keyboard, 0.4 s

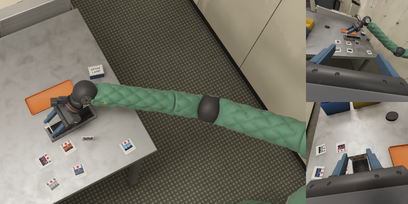R -260 1458 490, -62 66 -41, -55 0 83, 49. L -101 1290 65, -18 25 95, 97 -13 21, 110. Camera 2345, 8 92 38, 100 -8 0

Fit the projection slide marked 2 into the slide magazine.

R> a1 f4 x5
